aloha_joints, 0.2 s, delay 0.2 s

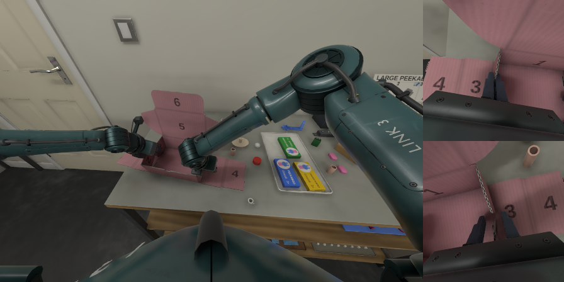R joints 105 -5 -127 97 73 -63 123, 454 29 26, 45 -11 -88, -23 -97 0, 36. L joints 98 56 -123 110 48 -38 59, 533 233 47, 59 -18 -79, -32 -95 -2, 2. Torso joints 331. Base. Head 0 43. Camera 111 0 485, 73 0 -68, 0 -100 0
[1.715, 0.982, -2.143, 1.927, 0.845, -0.663, 1.026, 0.02, 1.835, -0.089, -2.221, 1.696, 1.278, -1.092, 2.140, 0.33, 0.331, 0.000, 0.000, 0.000, -0.001, 0.751]

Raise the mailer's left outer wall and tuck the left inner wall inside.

[1.696, 0.978, -2.142, 1.922, 0.808, -0.662, 1.045, 0.00, 1.785, -0.074, -2.226, 1.607, 1.269, -1.078, 2.065, 0.00, 0.331, 0.000, 0.000, 0.000, 0.002, 0.751]
